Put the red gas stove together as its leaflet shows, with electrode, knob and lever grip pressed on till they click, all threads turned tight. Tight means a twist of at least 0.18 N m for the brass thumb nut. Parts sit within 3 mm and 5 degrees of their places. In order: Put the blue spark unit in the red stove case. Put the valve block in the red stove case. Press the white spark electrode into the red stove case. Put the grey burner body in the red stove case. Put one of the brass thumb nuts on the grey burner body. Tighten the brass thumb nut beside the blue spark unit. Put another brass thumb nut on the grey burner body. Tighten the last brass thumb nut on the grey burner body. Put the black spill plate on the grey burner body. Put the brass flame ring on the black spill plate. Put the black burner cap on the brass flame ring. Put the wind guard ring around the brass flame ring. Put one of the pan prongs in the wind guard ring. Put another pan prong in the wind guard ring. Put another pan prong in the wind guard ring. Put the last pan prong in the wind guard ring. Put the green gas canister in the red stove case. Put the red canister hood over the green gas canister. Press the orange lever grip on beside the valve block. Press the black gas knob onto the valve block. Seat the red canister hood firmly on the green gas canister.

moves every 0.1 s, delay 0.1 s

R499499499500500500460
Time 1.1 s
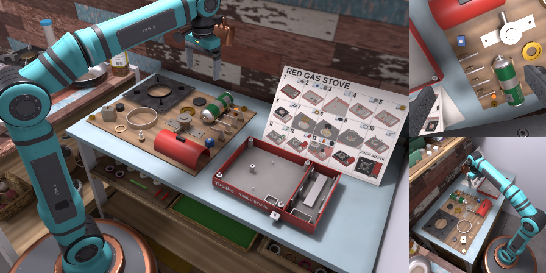C539 R499635498500600500428500570110

R500505498500501500460
R501515496500501500460
R503532493500503500460
R504550489500505500477
R506565486500506500500
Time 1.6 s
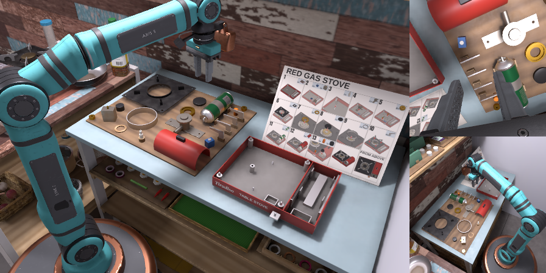C539 R500641497500600500430500571036

R507574484500507500500
R508578483500507499500
R508579483500508499500
R507576484500507499500
R506570485500507500500
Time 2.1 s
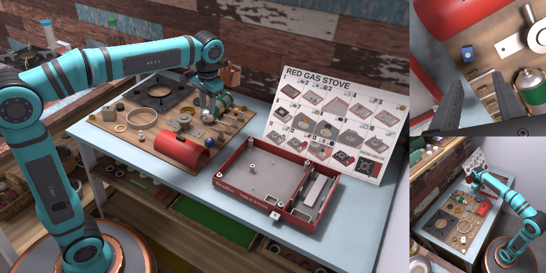C539 R503671491500600500437500578036

R504558488500505500500
R503545492
R501529495
R500515497500501499500
hold
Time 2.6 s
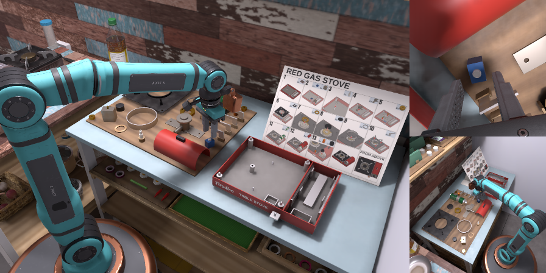C539 R505692487500600500441500581036

hold
R499499500
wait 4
R499498499
hold
hold
R499498500
hold
hold
R499500500
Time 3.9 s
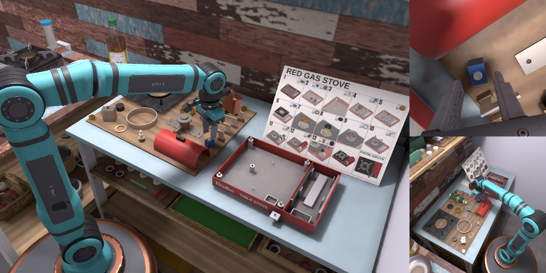C539 R505692487500600500442500581036

R499507500
R499516500
R499523500
R499524500
R498518499
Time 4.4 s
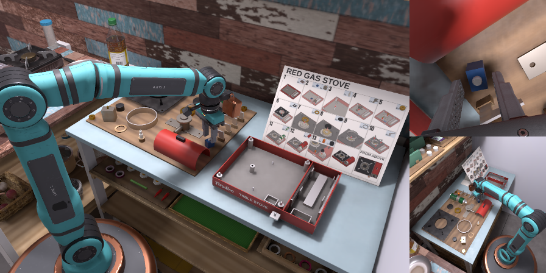C539 R505697487500600500442500581036

hold
hold
hold
hold
R500499500500500500464
hold
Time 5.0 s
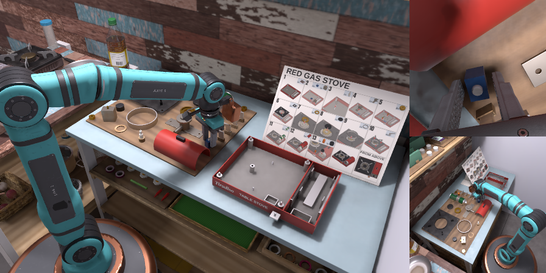C539 R505701487500600500442500581036

hold
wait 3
R499498500
R499489500
R500478498
R504461491500504500500
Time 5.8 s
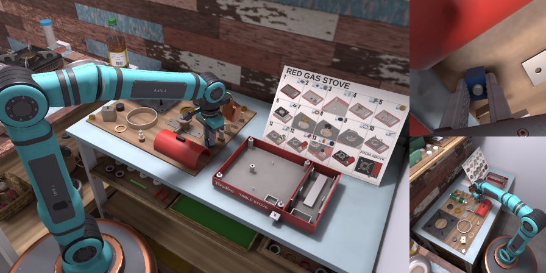C539 R505700487500600500442500581020

R511451482500509500500
R522456466500517500500
R533469451500524500500
R540487441500530500500
R544499435500533500500
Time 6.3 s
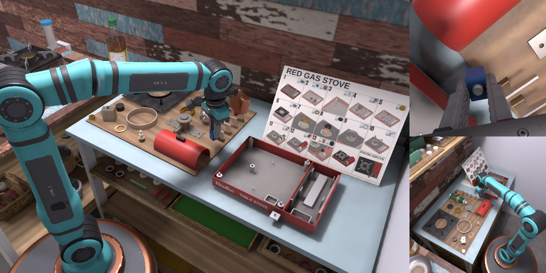C539 R511685478500600500455500589020

R545505433499534500500
R546508432499534500500
R546509432499534499500
R546509432499534499500
R545510433499534499500
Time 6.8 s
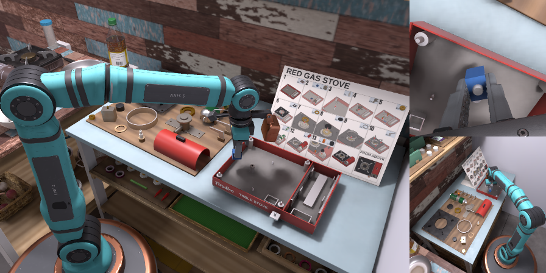C539 R529687453499600501499499600020

R545509433499534500500
R542510437499532500500
R539510443499529500500
R529513456499523499500
R520514469499516499500
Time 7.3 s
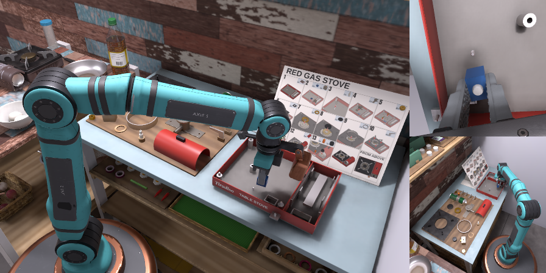C539 R547691427499600501543499590020

R510511483
R504506492
hold
hold
hold
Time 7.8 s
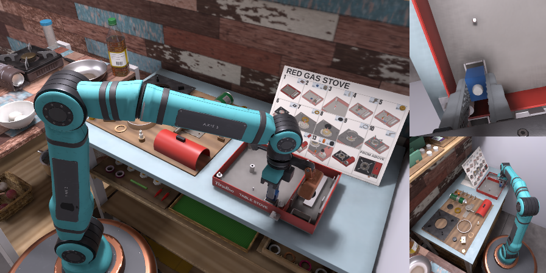C539 R553695419500600500555500583020

hold
R499504500
R498509500
R498514500
R498514500
R499510500
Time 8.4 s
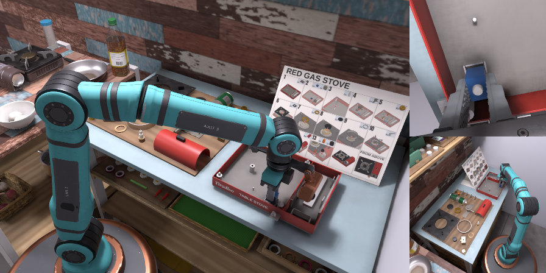C539 R553697419500600500555500583020

hold
hold
hold
R499500500501501500510
R499500500500501500508
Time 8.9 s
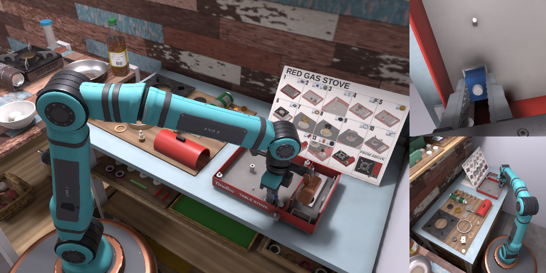C539 R552700419500600500555500583020

R499499500500500500500
hold
hold
hold
R499493499
R498483499
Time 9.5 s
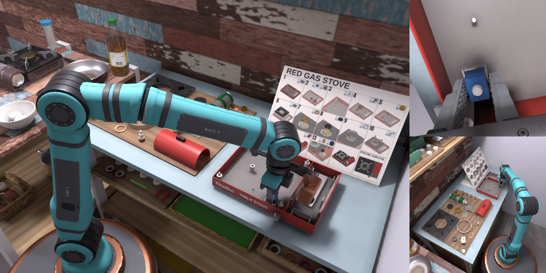C539 R553700419500600500555500583028

R496469502500499500500
R491454506500497500500
R478450516500492500500
R460457528500485500500
R444470539500478500500
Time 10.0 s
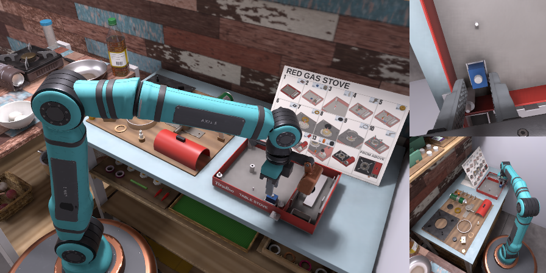C539 R550689421500600500553500585028

R435484547500474500500
R431492550500472500535
R429497551501471500500
R428499551501471500500
R428499551501471500500
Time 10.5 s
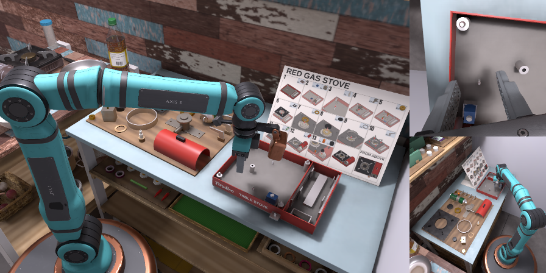C539 R526681438500600500521500598056

R428499551501471500500
R428499552500471500500
R428499552500471500500
R428499552501471501500
R428500551501471501500
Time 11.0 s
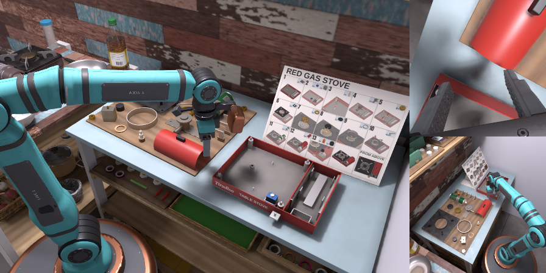C539 R498681459501600499481501598063

R428500551501472501500
R429500551501472501500
R429499552501471501500
R429499551501471501500
R430500551501472500500
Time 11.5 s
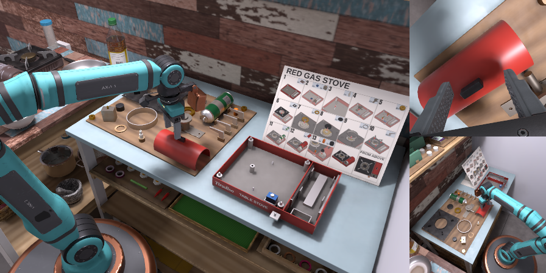C539 R470681479500600500445501583063

R431499550501472500500
R432499549501473501500
R431500549501472501500
R430500550501472501500
R429500551501472501500
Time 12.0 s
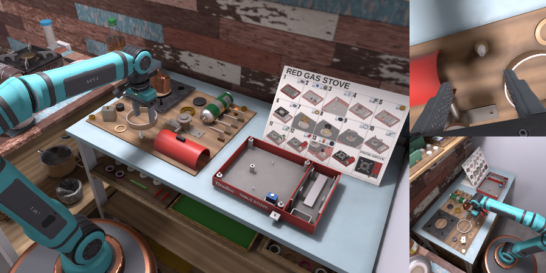C539 R443681499501600500417501556063

R429499552500472501500
R429499551500472501500
R432500549500473501500
R439502543501476501500
R453508533501481501500
